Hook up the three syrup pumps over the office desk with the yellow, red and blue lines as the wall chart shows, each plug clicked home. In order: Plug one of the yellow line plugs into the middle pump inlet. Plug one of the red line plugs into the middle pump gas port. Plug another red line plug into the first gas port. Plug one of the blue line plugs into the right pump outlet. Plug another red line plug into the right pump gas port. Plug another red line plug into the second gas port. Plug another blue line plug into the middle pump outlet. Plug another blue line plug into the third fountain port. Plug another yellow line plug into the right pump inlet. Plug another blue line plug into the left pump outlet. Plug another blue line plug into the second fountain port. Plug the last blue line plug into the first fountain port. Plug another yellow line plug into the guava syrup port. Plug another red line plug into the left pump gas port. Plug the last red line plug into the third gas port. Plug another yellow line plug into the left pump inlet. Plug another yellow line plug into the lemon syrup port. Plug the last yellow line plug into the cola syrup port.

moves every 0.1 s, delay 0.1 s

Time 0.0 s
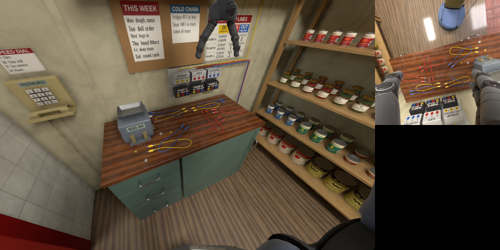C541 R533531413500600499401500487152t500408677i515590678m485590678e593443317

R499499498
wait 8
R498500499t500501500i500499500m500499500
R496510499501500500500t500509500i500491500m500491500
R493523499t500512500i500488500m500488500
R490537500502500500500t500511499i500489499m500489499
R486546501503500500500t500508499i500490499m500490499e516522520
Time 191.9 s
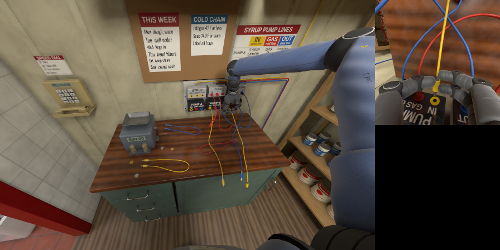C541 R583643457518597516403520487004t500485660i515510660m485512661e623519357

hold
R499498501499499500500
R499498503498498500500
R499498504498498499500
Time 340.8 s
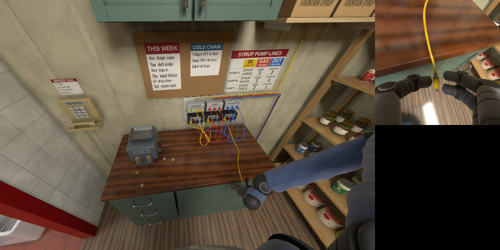C540 R590714338528579554595485473021t500477658i515521660m485521660e667578320

Re494494507
Re495495505
R497498500e505504490
Re505504490
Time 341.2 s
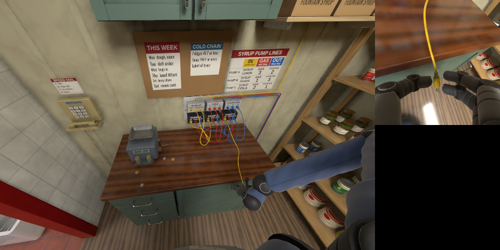C541 R590713338528579555595485473021t500477658i515521660m485521660e668579318

hold
R496497502
R497500502e499502498
R498501502e500503497
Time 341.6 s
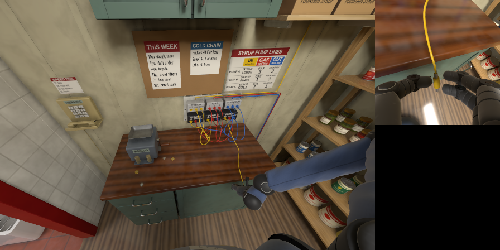C541 R590712338527579555595485473021t500477658i515521660m485521660e669580317

R499501501e496497504
R498500502e491492512
R498501502e491493512
R498501502e491493511
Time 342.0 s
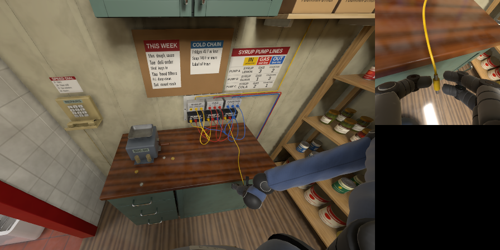C541 R590713339527579555595485473021t500477658i515521660m485521660e667578319

R498500502500501499500e494494511
Re495495509
Re497496507
Re499496506
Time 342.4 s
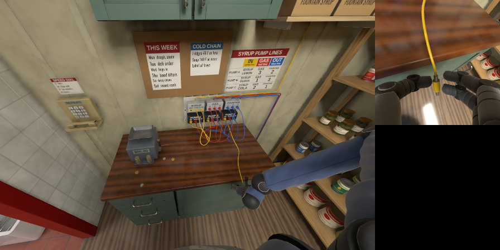C540 R590716340528579555595485473021t500477658i515521660m485521660e665580321

R498498499500500500500e499496504
hold
hold
Rt500504500i500496500m500496500
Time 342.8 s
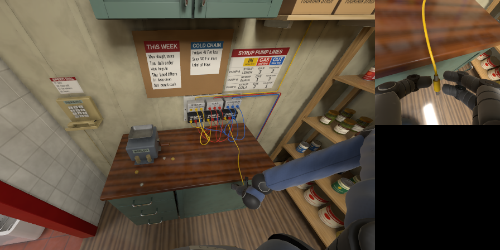C541 R590715340528579555595485473021t500477658i515521660m485521660e666579321

Ri500495500
Rt500504500i500495500m500496500
Rt500504500i500495500m500495500
Rt500498500i500495500
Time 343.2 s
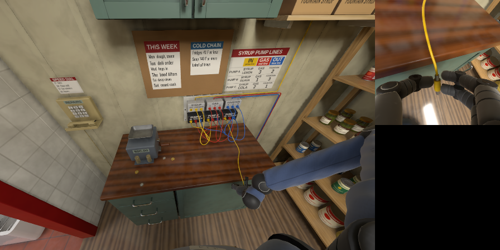C541 R591715340528579555595485473013t500481659i515516660m485517660e666579321

Ri500495500m500501500
Ri500495500
Ri500495500
Rt500502500i500500499m500499500
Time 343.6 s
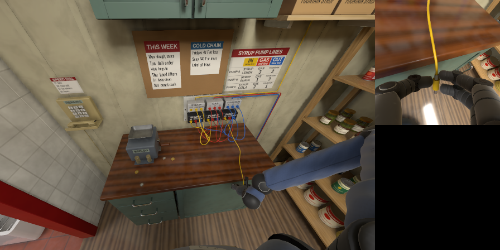C541 R591715340528579555595485473012t500479659i515510660m485517660e666579321

Rt500509496i500496497m500493497
Rt500515492i500491494m500488494
Rt500518489i500486491m500486492
Rt500517490i500485492m500486493
